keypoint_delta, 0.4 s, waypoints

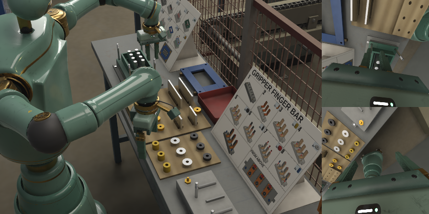R -56 822 907, -1 100 -1, -26 -1 -97, 110. L -57 896 1515, 0 100 0, -95 0 -32, 24. Base. Camera 1041, -1 61 79, 100 2 0

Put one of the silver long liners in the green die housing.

R500500499499500501502500501 L563511428501500498501500499 B499500499
